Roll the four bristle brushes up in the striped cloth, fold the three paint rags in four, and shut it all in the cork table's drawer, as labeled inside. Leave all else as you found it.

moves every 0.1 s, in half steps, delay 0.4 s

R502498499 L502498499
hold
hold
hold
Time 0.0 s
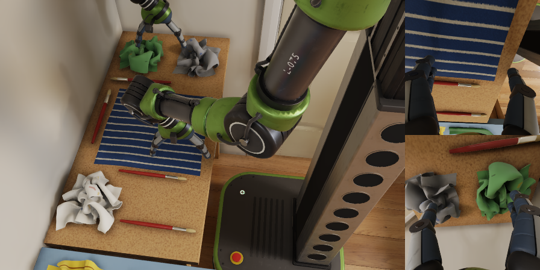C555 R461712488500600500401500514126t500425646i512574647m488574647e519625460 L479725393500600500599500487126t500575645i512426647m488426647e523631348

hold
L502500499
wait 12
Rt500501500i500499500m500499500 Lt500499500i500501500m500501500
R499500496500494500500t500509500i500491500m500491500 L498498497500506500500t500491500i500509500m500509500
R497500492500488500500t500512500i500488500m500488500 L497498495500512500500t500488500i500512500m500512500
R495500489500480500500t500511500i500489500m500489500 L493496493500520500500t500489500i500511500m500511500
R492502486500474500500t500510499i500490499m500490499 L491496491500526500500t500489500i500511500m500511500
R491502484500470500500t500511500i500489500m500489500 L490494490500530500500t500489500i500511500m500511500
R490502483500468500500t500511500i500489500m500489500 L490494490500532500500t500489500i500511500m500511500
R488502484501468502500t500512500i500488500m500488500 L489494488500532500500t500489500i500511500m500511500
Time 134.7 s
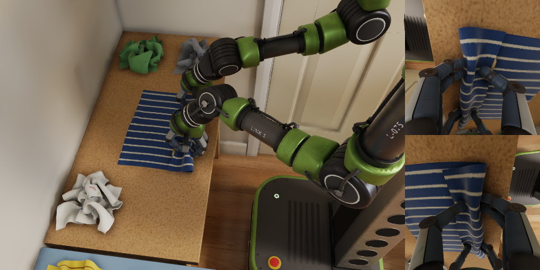C555 R489729432494600501599506487024t500479644i512520646m488520646e594657444 L484729398494600501401494514024t500521644i512480646m488480646e566657337

Rt500498502i500500501m500500501 Lt500499501i500502500m500502500
Rt500497502i500500501m500500501 Lt500500501i500501500
Rt500497502 Lt500501502m500501500
Rm500501500 Lt500502502i500499501
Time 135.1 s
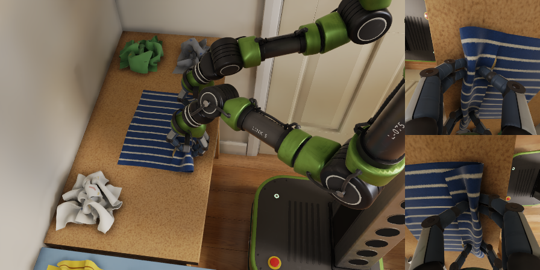C555 R491728432494600501599506487014t500486642i512517645m488517645e594656444 L485729398494600501401494514020t500518643i512481646m488481646e566657337

Ri500501500
Rt500496502
R503510500
Lt500503502
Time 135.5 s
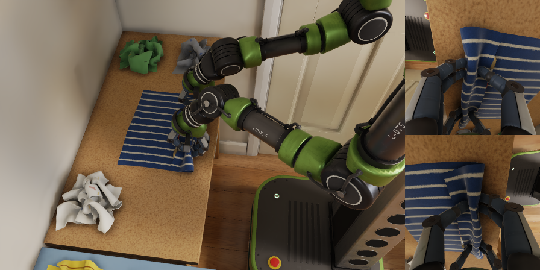C555 R491728432495600501599505487016t500485643i512518646m488518646e594656444 L485729398494600501401494514019t500517643i512482646m488481646e567657337

hold
L503510498
hold
hold
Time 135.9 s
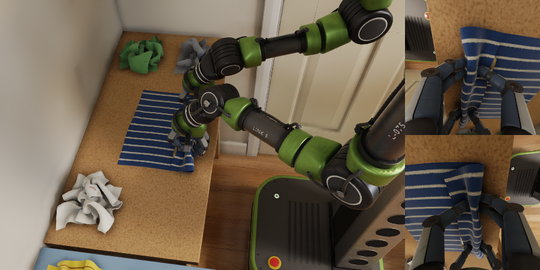C555 R491728432495600501599505487017t500485643i512519646m488519646e594656444 L485729398494600501401494514019t500517644i512481647m488481646e567657337

hold
R503498500 L503500498m500500501
R503486500t500490503i500505501m500506501 L503486498t500508502i500494501m500494501
R500466500t500479503i500517501m500517501 L499466498t500519502i500483501m500483501
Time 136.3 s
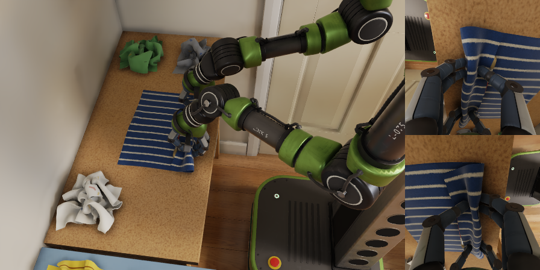C555 R491728432495600501599505487017t500485643i512519646m488519646e594656444 L485728398494600501401494514019t500517644i512481647m488481646e567657337

R494448502t500473501i500525500m500525500 L493448500t500526501i500476500m500476500
R481444504t500478500i500522499m500522500 L481444501t500522499i500479499m500479499
R466454504499502498500 L468454503499500498500t500513499
R450472509t500494500m500506500 L452470505
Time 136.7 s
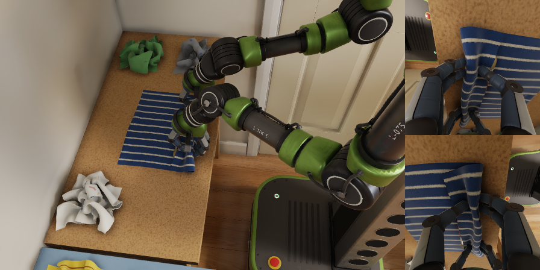C555 R491728432495600501599505487020t500482644i512519647m488519646e595657444 L485728397495600501401495514022t500520645i512480647m488480647e567657336

R439486511499502496500i500502500 L439486507499500496500
R432494511 L433496506m500499500
R430498512500502497500 L430498505
R432498511500502497500 L433498506500500497500
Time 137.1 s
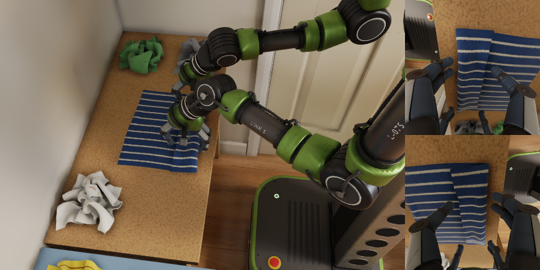C555 R488720433496600501599504486071t500456646i512543647m488544647e593657444 L483720398495600500401495514071t500545645i512457647m488457647e566657337

R432498511500502497500 L433498506
R432498511500502497500 L433498506500500497500
R433500513500502497500 L431500507500500497500
R435508512499502498500 L433508506
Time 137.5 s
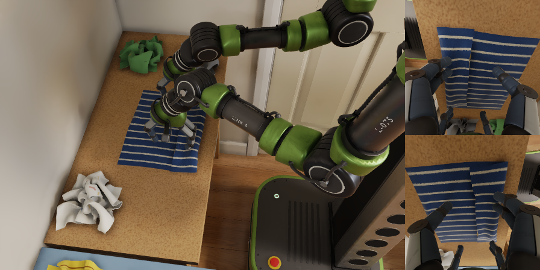C555 R478719435498600500599502485075t500454646i512545647m488545647e582657442 L472719399498600500401498514075t500546645i512455646m488455646e558656343

R438514509499502498500 L437514505499500498500
R451520507 L452520505
R466522504 L468522503
R482516503 L484518502500500500500
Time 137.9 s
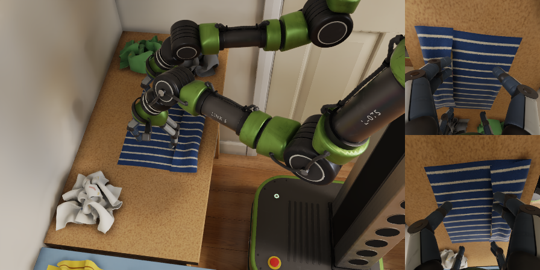C555 R467719437500600500599500484075t500454646i512545647m488545647e570656441 L461719400499600500401499514075t500546645i512455646m488455646e549653348

L494508499
hold
hold
hold
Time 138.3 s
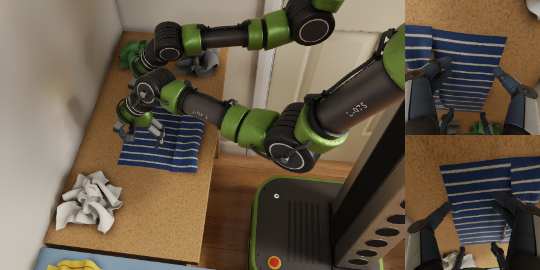C555 R458722438501600500599499483075t500454646i512545647m488545647e560654441 L452722401501600500401501514075t500546645i512455646m488455646e541650352

R504504499 L504504499
R509508499499500498500 L504508499
R516514498 L509514499500500497500
R519516496500500497500 L510518497
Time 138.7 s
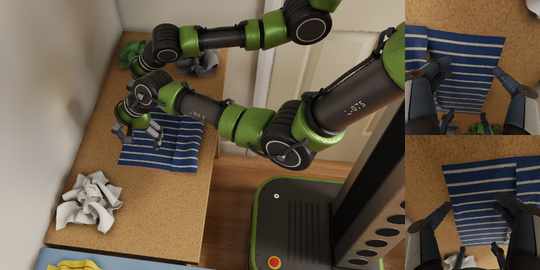C555 R457723438501600500599499483075t500454646i512545647m488545647e559653441 L451723401501600500401501514075t500546645i512455646m488455646e540650353

R519522496 L510522497
R515524497 L509524499499500498500
R509524499 L504522499
R504518499 L503518500
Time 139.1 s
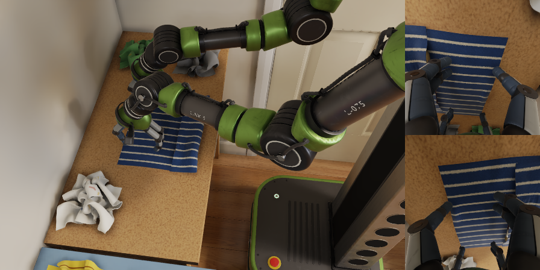C555 R458724438502600499599498483075t500454646i512545647m488545647e560653441 L452725401501600500401501514075t500546645i512455646m488455646e540650353

R502512499
hold
hold
hold
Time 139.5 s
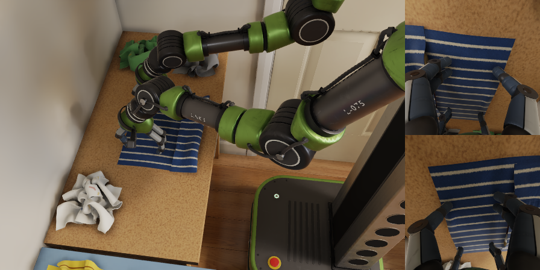C555 R460729438502600500599498483075t500454646i512545647m488545647e561654441 L453729401503600499401503514075t500546645i512455646m488455646e539649353

L502500499
R503500500 L502502499
R503502500 L502504499
R503504500 L502506499
R502506499 L502506499
R502506499
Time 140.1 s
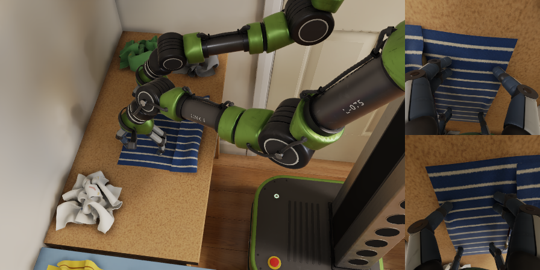C555 R460730438502600500599498483075t500454646i512545647m488545647e560654441 L453730401502600499401503514075t500546645i512455646m488455646e539649353

R502506499
R502506499499500498500
Lt500501501
Rt500499500 Lt500502501
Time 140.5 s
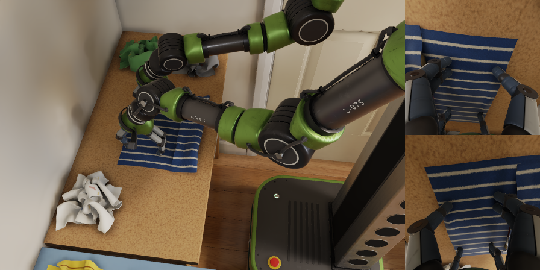C555 R460730438502600500599498483075t500454646i512545647m488545647e560653441 L453730401502600499401502514074t500546645i512455646m488455646e539649354

R502504499 L502506499
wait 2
Rt500504500i500496500m500496500 Lt500497500i500504500m500504500
Rt500505500i500495500m500495500 Lt500496500i500505500m500505500
Ri500495500 L503506498t500495500i500505500m500505500
Rt500505500i500495500m500495500 Lt500495500i500505500m500505500
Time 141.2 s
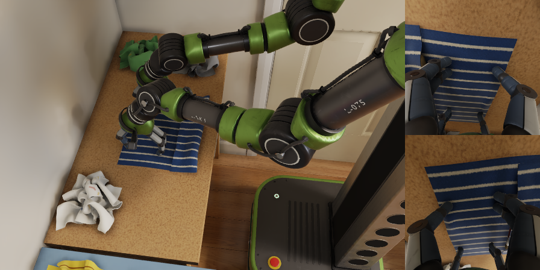C555 R460730438502600500599498483075t500454645i512545647m488545647e560653441 L453730401501600499401501514074t500545646i512455646m488455646e539649354

R504506499t500505500i500495500m500495500 L506504498t500495500i500505500m500505500
Rt500505500i500495500m500495500 Lt500495500i500505500m500505500
R506504498t500501500i500495500m500495500 Lt500499500i500505500m500505500
Ri500495500 Li500505500m500505500
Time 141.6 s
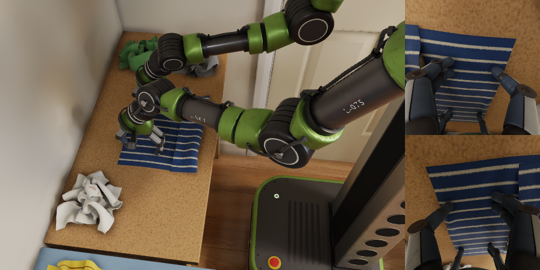C555 R460730438502600500599498483069t500456645i512541647m488542647e560653441 L452730401501600500401501514067t500543645i512460646m488460646e539649354

Ri500495500m500495500 Li500505500m500505500
Rt500501501i500495500m500495500 Lt500499500i500505500m500505500
Ri500495500m500495500 Lt500499500i500505500m500505500
Rt500501501i500495500m500495500 Li500505500m500505500
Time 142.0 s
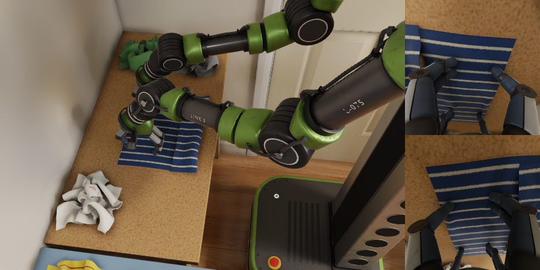C555 R460730438502600500599498483066t500456645i512537647m488540647e560653441 L452730401501600500401501514062t500544645i512465647m488465646e539649354

Ri500495500m500495500 Lt500499500i500505500m500505500
Ri500495500m500495500 L503506498i500505500m500505500
Rt500500499i500495500m500494500 Li500505500m500505500
Ri500495500 Li500505500m500505500
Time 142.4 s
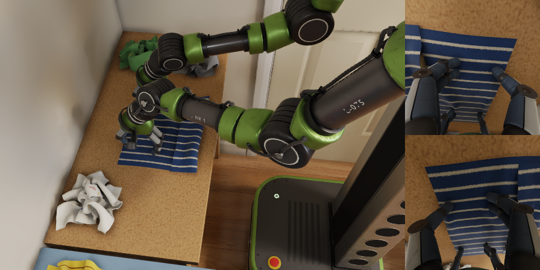C555 R460730438502600500599498483063t500455646i512532647m488537647e560653441 L453730401501600499401501514058t500545645i512470647m488470647e539649354

Ri500495500m500494500 Li500505500m500505500
Ri500494500 Li500505500m500505500
Rt500500501m500494500 Li500505500m500506500
Ri500494500 Lt500499501i500505500
